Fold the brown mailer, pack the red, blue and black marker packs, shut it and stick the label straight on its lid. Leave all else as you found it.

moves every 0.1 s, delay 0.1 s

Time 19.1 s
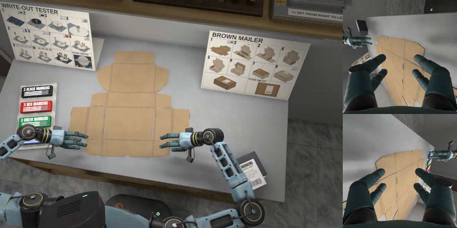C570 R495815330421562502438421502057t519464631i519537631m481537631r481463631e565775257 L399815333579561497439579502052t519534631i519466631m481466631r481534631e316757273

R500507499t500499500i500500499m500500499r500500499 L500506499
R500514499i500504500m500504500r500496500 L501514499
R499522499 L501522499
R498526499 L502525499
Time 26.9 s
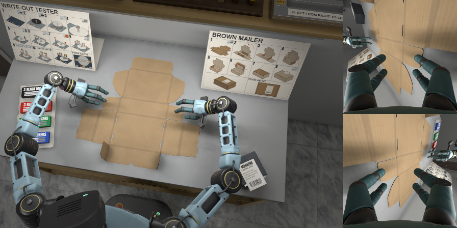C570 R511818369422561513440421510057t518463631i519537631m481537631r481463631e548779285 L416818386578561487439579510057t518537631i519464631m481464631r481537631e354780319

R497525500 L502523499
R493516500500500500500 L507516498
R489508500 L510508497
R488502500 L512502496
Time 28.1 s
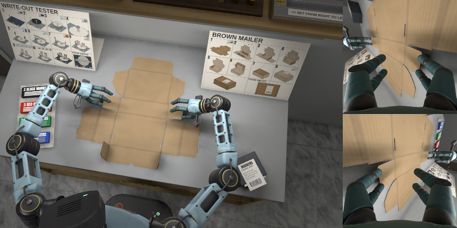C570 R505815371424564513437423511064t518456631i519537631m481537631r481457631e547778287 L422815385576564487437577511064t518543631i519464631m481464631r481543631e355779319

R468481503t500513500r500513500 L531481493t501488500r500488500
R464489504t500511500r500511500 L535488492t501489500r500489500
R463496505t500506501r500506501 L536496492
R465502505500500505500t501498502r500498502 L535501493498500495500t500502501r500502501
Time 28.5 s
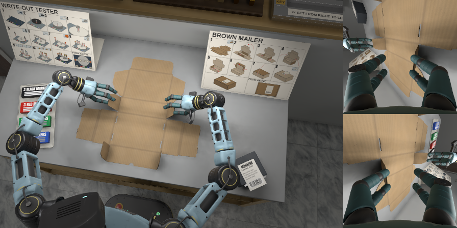C570 R496809372424563513438423510045t518476629i519537631m481537631r481475629e545777289 L431809383577563487438578511045t519525629i519464631m481464631r481526629e357777321

R471504504500500505500t501492502r500492502 L529504494498500495500t500508502r500507502
Rt501487502r500488502 Lt500512503r500511503
Rt500484502r500484502 Lt500515503r500515503
Rt500481502r500482502 Lt500518503r500517503
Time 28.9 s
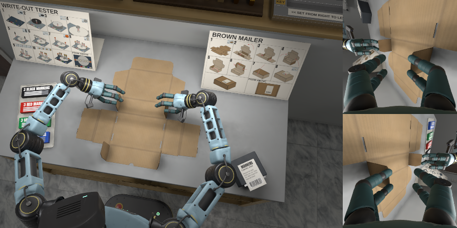C570 R489808373421560513441420510044t519476630i519537631m481537631r481476630e543778290 L438808382579560487441580511044t519524630i519464631m481464631r481524630e359779322

Rt500479502r500480502 Lt500520502r500519502
Rt500477502r500478502 L500507499t500522501r500521501
Rt500476501r500477501 L500508499t500523501r500523501
R500501501500500500500t500475500r500475500 L500501501500500500500t500525500r500524500
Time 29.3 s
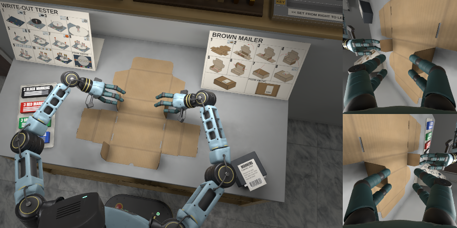C570 R489807373421560514441420509048t519472631i519537631m481537631r481472631e543777291 L438807382579559487442581511048t519528631i519464631m481464631r481528631e360778322

Rt500474500r500474500 Lt500525500r500525500
Rt500474499r500474499 Lt500525499r500525499
Rt500476499r500477499 Lt500523499r500522499
Lt500522498r500521499
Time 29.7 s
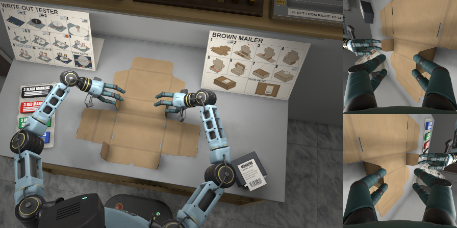C570 R489805373421560514441420509057t519464631i519537631m481537631r481463631e543777291 L438805382580559487442581511056t519536631i519464631m481464631r481537631e360778322

Rr500480499
hold
Lt500519499
hold
R493519503499500502500 L508519500498500499500r500517499
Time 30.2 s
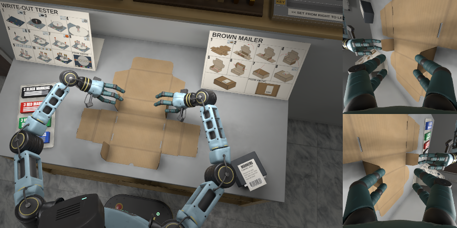C570 R489805373421560514441420509058t519462631i519537631m481537631r481462631e543777291 L438805382579559487442580511058t519538631i519464631m481464631r481538631e360778322

R483530505499500504500 L519531498497500497500t500518499
R475538506499500506500 L527539497497500495500
R472541507499500507500 L530542497497500494500
R475541506499501506500t500474499 L526542497497500494500t500526499
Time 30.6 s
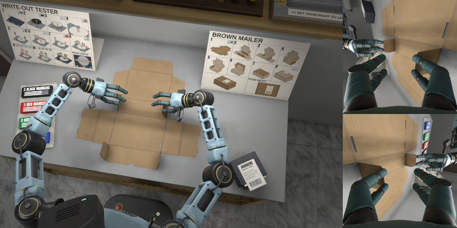C570 R483809374419556514444417509054t519467631i519537631m481537631r481467631e539781292 L444809381581557486444582510055t519535631i519463631m481463631r481534631e363782322

R476526506501501508500t500498499r500492499 L525526498499500492500t500499500r500509499
R480519499502501507500t500513501r500506500 L519519492500500493500t500487501r500493500
R485518497502500506500t500517501r500514501 L513518492500500493500t500484501r500486501
R491515499501500505500r500515500 L508515496r500486500
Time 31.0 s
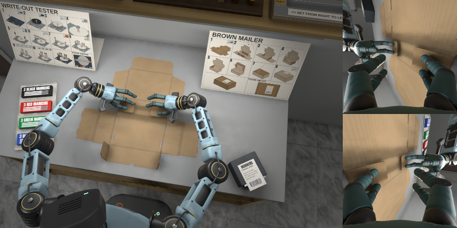C570 R477819376415550514450414509066t519455631i519537631m481537631r481452631e536786293 L451819380585550485450586508065t519544631i519463631m481463631r481547631e367787321

R495510500r500511500 L504510499499500497500r500490500
R503496499500500500500r500506500 L497497501499500501500t500499500r500495500
R512480498499500495500r500502500 L488481501500500505500
R529470494499500491500r500499500 L471471504502500509500r500501500
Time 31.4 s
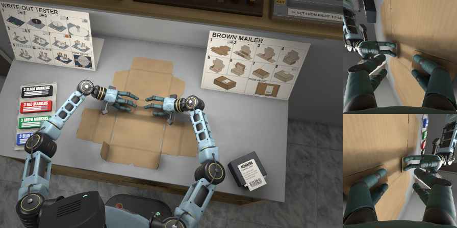C570 R475821376414548514453412509056t519464631i519537631m481537631r481466631e535786293 L452821380586548485452588507056t519535631i519463631m481463631r481534631e367787321

R548468489498500488500r500497500 L451468505503500512500t500502500r500503500
R561477480498500487500t500499500 L436477501502500512500
R567488470498500488500 L427488493502500511500t500501500
R567498460498499490500 L424498483501500510500
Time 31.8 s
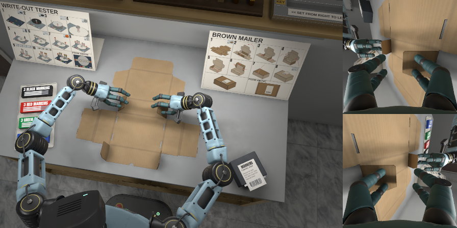C570 R490813373420559514442419510057t519463631i519537631m481537631r481464631e545779288 L437813382580558486442581509058t519537631i519463631m481463631r481536631e356781320

R565504452498499491500r500499500 L424503475501500509500
R561508447498499492500 L425507469501500508500
R558511443499500493500 L427510465501501508500
R555513440499500493500 L429513461501501507500
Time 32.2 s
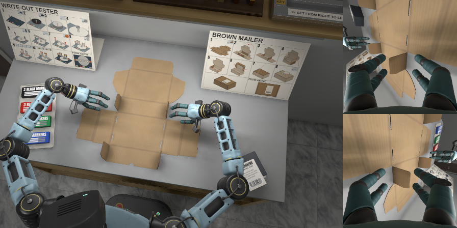C570 R510814359426566513435425512057t519463631i519537631m481537631r481463631e558777273 L413814375574566488435575510058t519538631i519463631m481463631r481536631e339778310

R552516437498499493500 L431516457501501507500
R540514446498499494500 L444514462500501506500
R525509464 L464510474
hold
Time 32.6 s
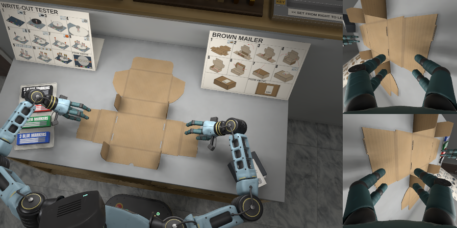C570 R525818341431572512430430512057t519463631i519537631m481537631r481463631e565773257 L393819363569571489430570512058t519538631i519463631m481463631r481536631e327774297

hold
L499501499
hold
hold
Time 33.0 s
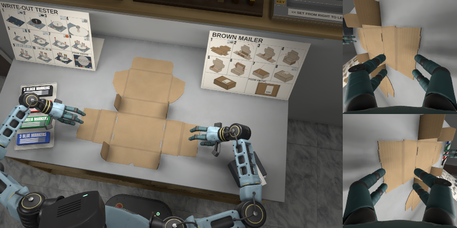C570 R527819339432572511429431513057t519463631i519537631m481537631r481463631e565773256 L391820362568572488429569512058t519538631i519463631m481463631r481536631e327774296

R499504498 L501502498
R498510498501500500500 L502507498501500500500
R497516498 L504513498
R497518498 L504517498
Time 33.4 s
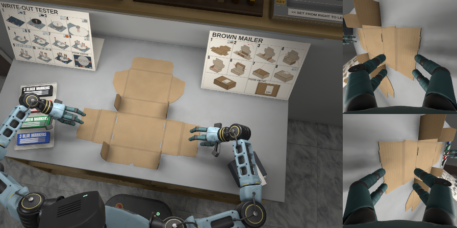C570 R526821338432572511429431512057t519463631i519537631m481537631r481463631e565774256 L391821361568572488429569512058t519538631i519463631m481463631r481536631e327774296

R494515499 L506515497
R491510500 L509510497
R488504501 L511504497
R488500501 L512501497
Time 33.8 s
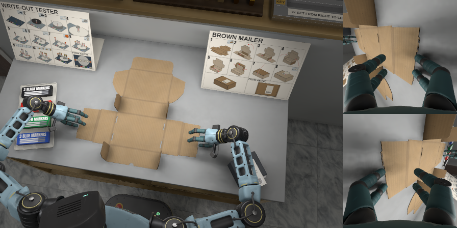C570 R525825338432572512429431512057t519463631i519537631m481537631r481463631e565775256 L393825361568572488429569512058t519538631i519463631m481463631r481536631e327776297

R490496501 L510495497
R491490501 L509490497t500499500
R491484501t500502500 L509484497t500497500
R489478501 L510478497
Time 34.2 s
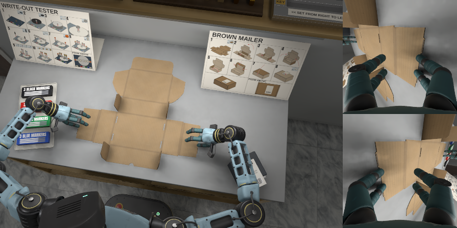C570 R522824339433573512428432512062t519458631i519537631m481537631r481458631e565774256 L395824360567573489428568512062t519542631i519463631m481463631r481542631e327775297

R486474500t500507500r500507500 L514474496t500492500r500493501
R482473501t500509500r500509500 L518473496t500490500r500491501
R478476502t500511500r500511500 L522476495t500489500r500490501
R475480503t500513500r500512501 L525480495t500487500r500488500
